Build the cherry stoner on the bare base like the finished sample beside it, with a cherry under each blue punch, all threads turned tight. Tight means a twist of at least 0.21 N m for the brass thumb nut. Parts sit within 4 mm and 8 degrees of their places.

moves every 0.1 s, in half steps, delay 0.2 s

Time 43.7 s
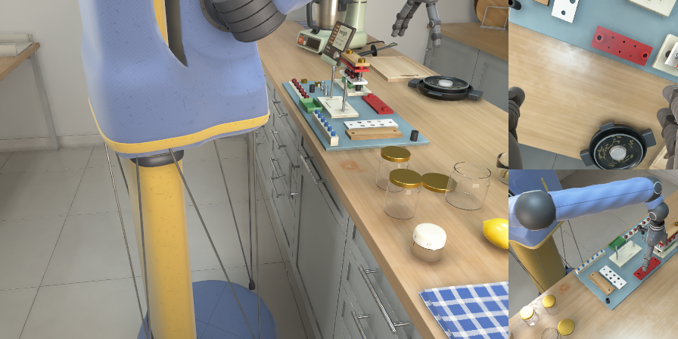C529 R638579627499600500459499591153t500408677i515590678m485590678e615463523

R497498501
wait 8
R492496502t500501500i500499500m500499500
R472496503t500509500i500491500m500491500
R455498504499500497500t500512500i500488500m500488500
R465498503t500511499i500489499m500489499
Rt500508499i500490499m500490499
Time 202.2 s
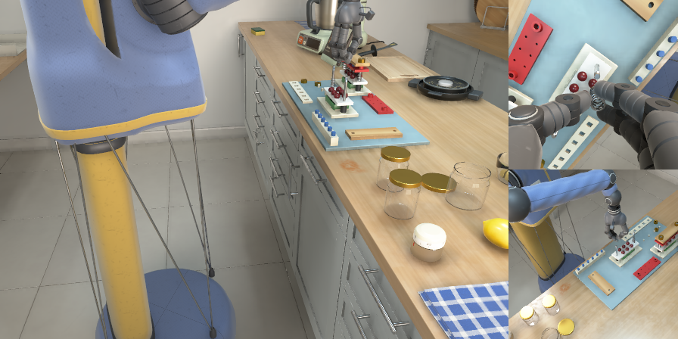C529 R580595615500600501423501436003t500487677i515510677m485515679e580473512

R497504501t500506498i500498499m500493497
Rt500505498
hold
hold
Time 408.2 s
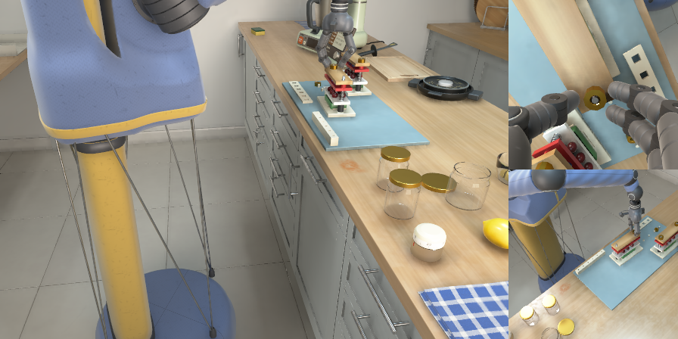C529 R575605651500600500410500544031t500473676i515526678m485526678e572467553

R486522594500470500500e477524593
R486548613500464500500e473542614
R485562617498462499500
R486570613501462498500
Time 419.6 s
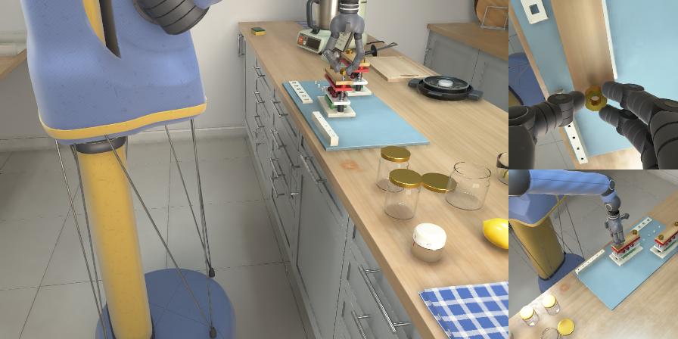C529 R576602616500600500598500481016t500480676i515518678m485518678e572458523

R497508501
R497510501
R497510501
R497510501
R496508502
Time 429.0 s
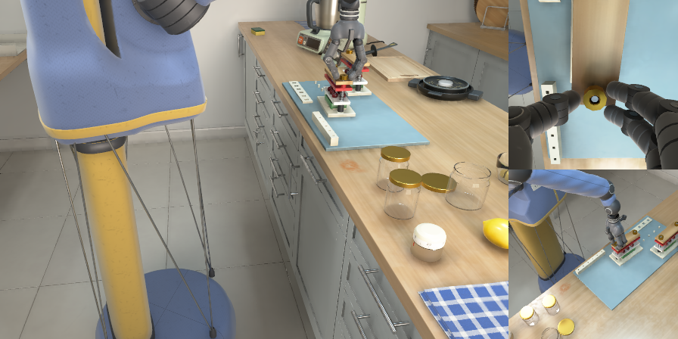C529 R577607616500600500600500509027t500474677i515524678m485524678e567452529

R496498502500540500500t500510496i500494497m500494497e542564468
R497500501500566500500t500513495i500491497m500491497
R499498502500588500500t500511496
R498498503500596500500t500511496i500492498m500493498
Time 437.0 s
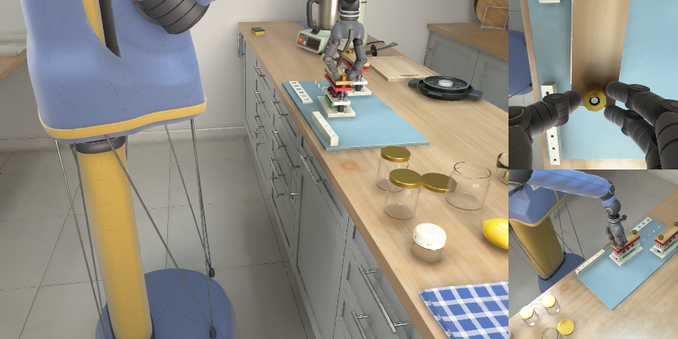C529 R577607616500600500600500509025t500476676i515523678m485523678e568453528

R496498502500540500500t500508497i500494498m500494498e536554471
R496498502500566500500t500514495i500489496m500489496e540560469
R498498503500588500500i500491497
R498498503500596500500
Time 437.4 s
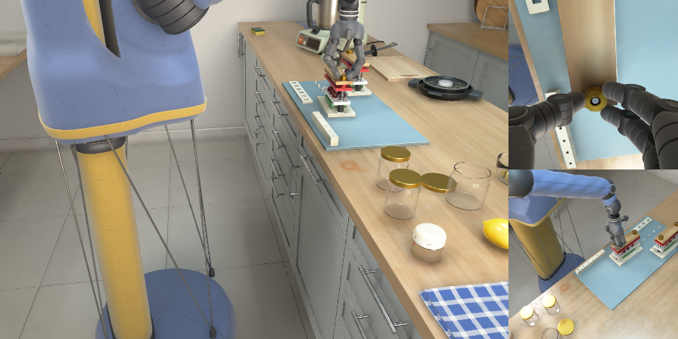C529 R577607616500600500599500486017t500480675i515519677m485519677e573460524

R499498502501596498500i500492498m500492498
R499498502501596498500e515528488
R499496502500596500500
R500498500500598500500e514526490
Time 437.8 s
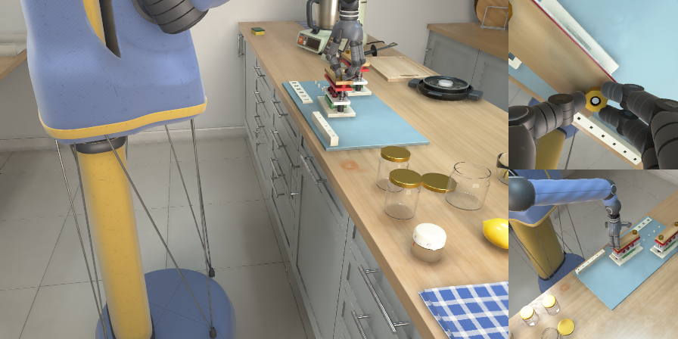C529 R577607616500600500558500418015t500481675i515518677m485518677e578470520

R500498500500598500500
R500498500500598500500
R498498499500598500500e512526489
R498498499501598498500
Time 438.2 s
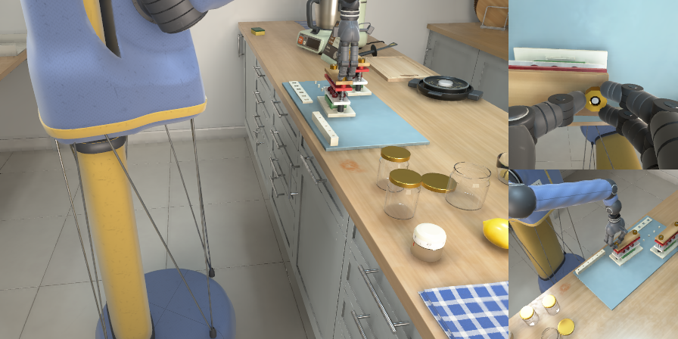C529 R577607616500600500487500401015t500480675i515517677m485517677e581475518

R498498499501598498500
R498498499500598500500e510526492
R498498499500592500500e503506499
R497498501500588500500e501502498
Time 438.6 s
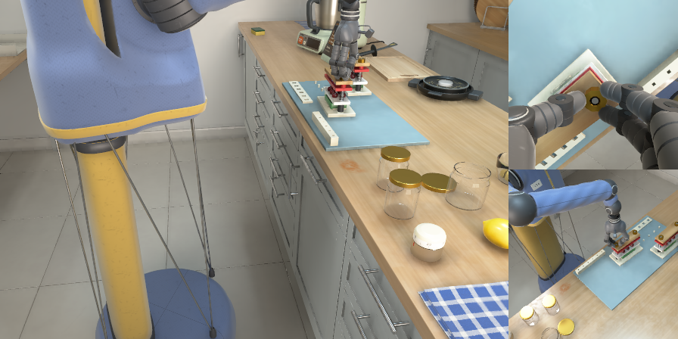C529 R578608616500600500429500429015t500480675i515517677m485517677e583479516

R496498499500588500500
R496498499500590500500e508522491
R496498499500592500500
R496498499500592500500e509522494
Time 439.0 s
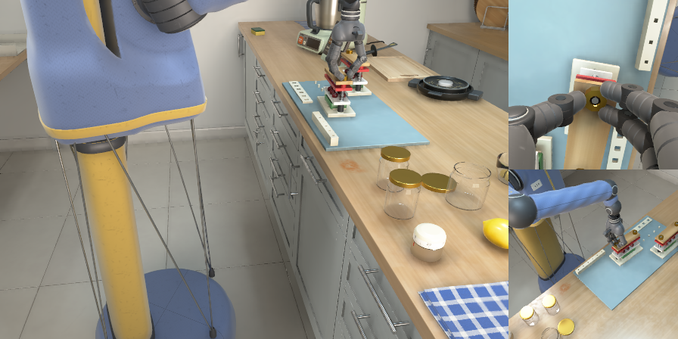C529 R578608616500600500400500499015t500480675i515517677m485517677e584482515

R496498499500592500500
R494498501500594500500
R494498501501594498500e507522493
R494498501501592498500
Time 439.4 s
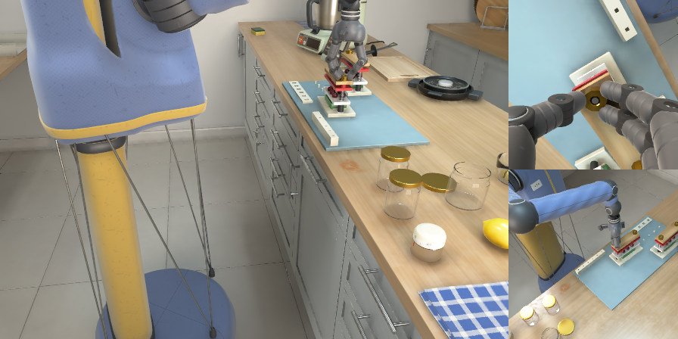C529 R578608615500600500424500565015t500480675i515517677m485517677e586487514

R494498501500592500500e508522491
R494498501502594501500
R494498501502592501500e506520494
R496498502500592500500
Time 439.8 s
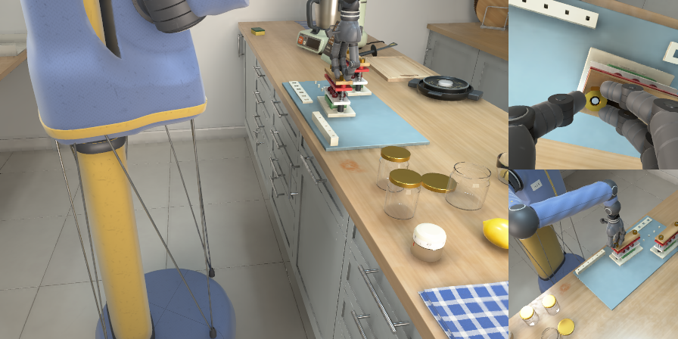C529 R578608615500600500475500597015t500480675i515517677m485517677e587490513

R495498504500592500500
R495498504500594500500e505518496
R495498504500586500500e500498500
R495498504501568498500e492472505
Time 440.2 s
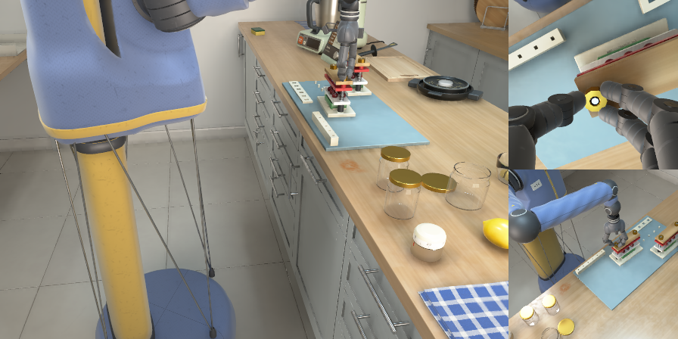C529 R577608615500600500552500585015t500480675i515517677m485517678e588494512

R495498504501546498500e490466505
hold
hold
hold
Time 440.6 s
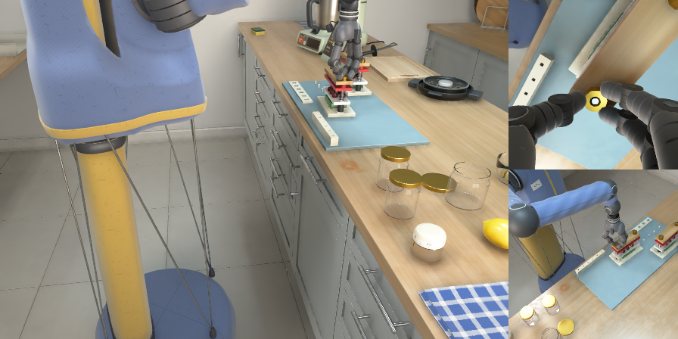C529 R577608615501600500579500561015t500480675i515517677m485517678e586489514

R499498502t500506498i500496499m500496499
R499498502500496500500t500501500i500499500m500500501
R497496501500482500500t500499500i500502500m500502500
R498496499500464500500t500498500i500503500m500503500e498494496
R498496499500438500500t500497499i500504499m500504499
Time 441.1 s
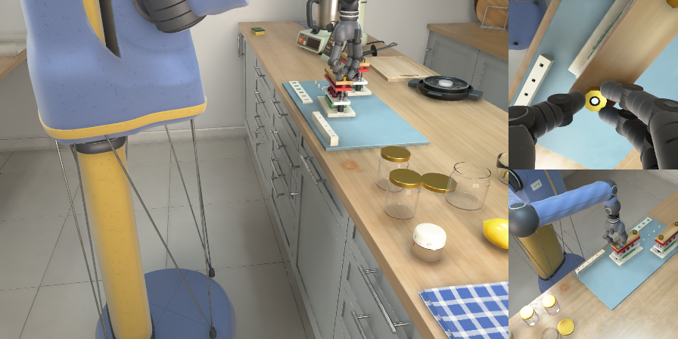C529 R577608615500600500577500563017t500479676i515517678m485518678e586488513

R498496499500418500500i500503500e494486501
R500496500498408499500
R500496500498406499500t500501500m500501500e494484501
R497498501500406500500t500500501i500502500m500502500
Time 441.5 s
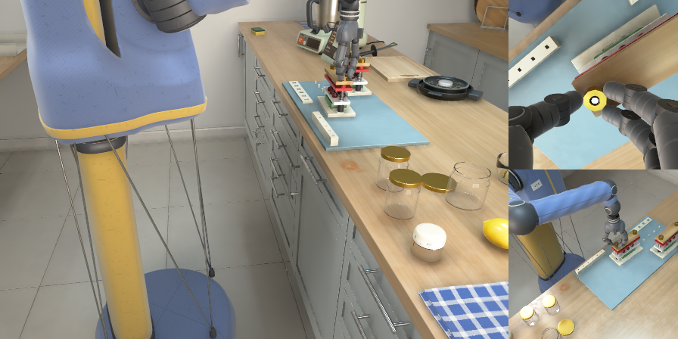C529 R577607615500600500537500593023t500476675i515521677m485522677e585485514

R497498501500406500500t500499501e492482505
R499498502498406499500t500498501m500502501
R498496503498406499500i500501501
R499498502498406499500i500501501e493482507
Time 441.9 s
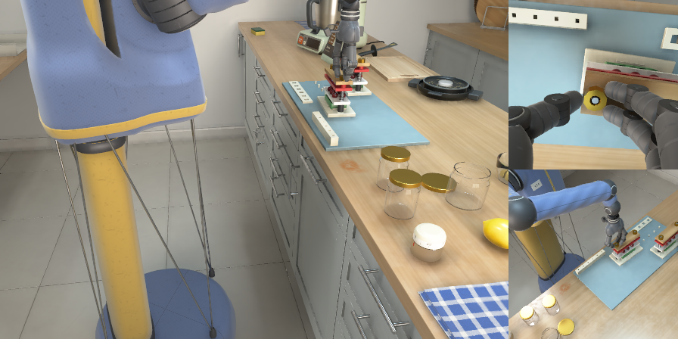C529 R578607615500600500466500594025t500476676i515523677m485523677e583480515

R499498502500408500500
R498496503500408500500e491482506
R497498501498406499500
R497496501498406499500e492480509
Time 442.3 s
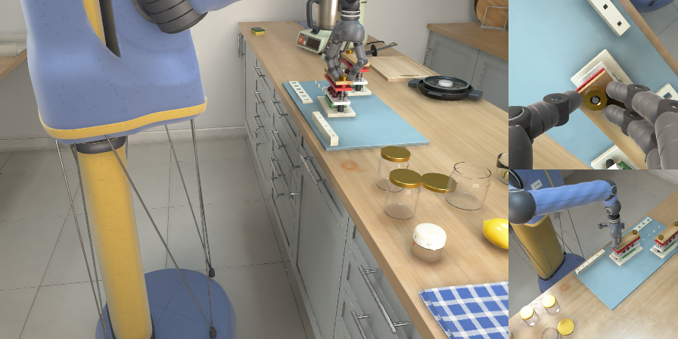C529 R578608615500600500413500549028t500475676i515524678m485525678e581475517

R496498502500406500500
R498496503500404500500e491480511
R499498502498402499500
R498496503498402499500e487478516
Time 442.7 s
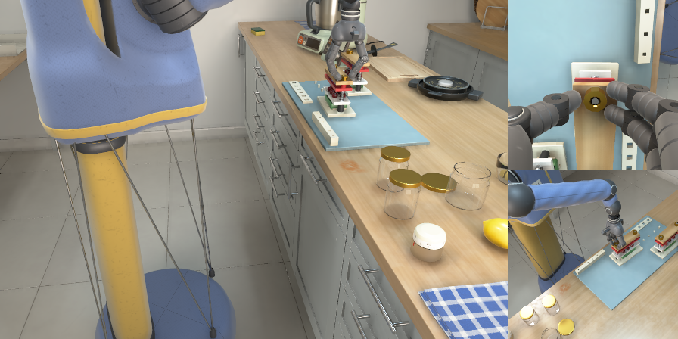C529 R578607616500600500401500489028t500475676i515524678m485525678e580472518

R496498502500404500500
R496496502500402500500e486478510
R494498501500402500500
R494496501498404499500
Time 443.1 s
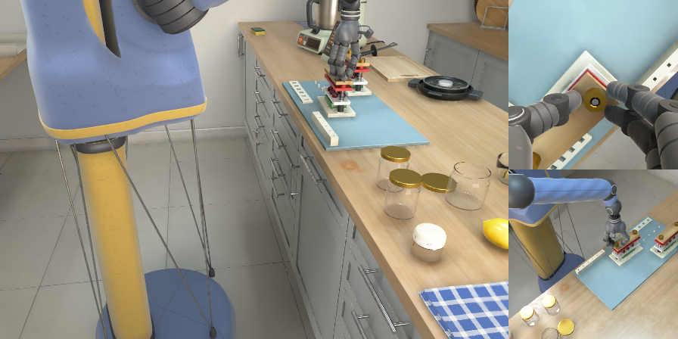C529 R578608616500600500442500418028t500475676i515524678m485525678e576465522

R494496501498402499500e487476516
R494498501500402500500
R496496502500402500500e484476513
R496498499500402500500
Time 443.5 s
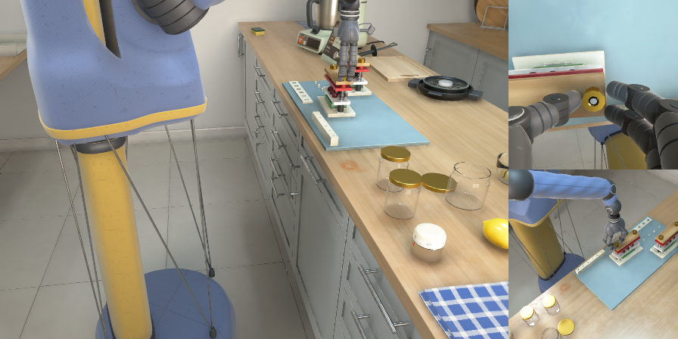C529 R577607616500600500504500400028t500475676i515524678m485525678e573460524

R494496501500402500500
R496496499498404499500e482476520
R496498499498402499500
R494498501500404500500
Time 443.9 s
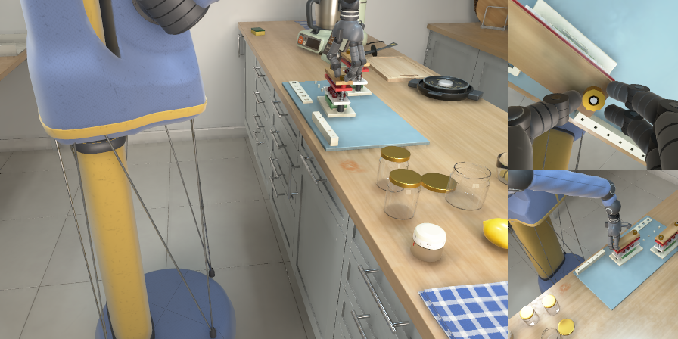C529 R577607616500600500571500430028t500475676i515524678m485525678e569455527

R497498501500418500500e501502503
R498500499500436500500e519526486
R498500499500462500500e523530484
hold
